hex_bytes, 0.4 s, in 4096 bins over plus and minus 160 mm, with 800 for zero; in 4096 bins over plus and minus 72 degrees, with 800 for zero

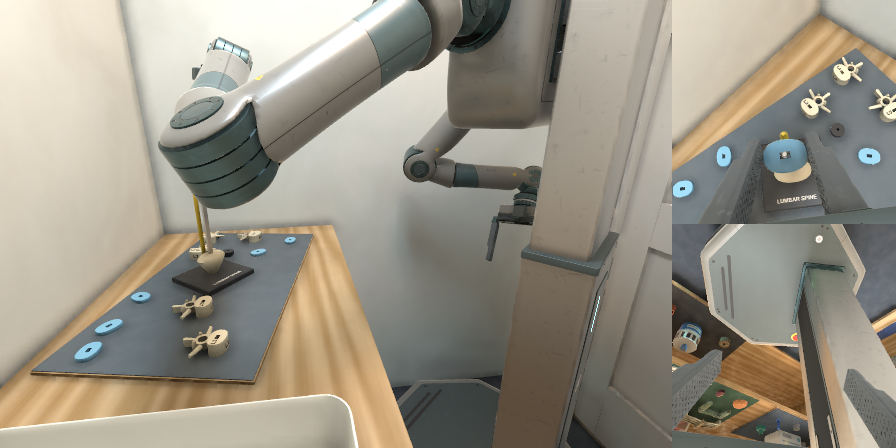R 518 425 915, -30 85 -44, 70 -12 -70, 128. L -314 125 757, -46 84 29, 54 0 84, 46. Base. Camera 1192, -1 31 95, 100 2 0

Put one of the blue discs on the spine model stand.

8008008008008008000007DE80483A800800800B8A800800800
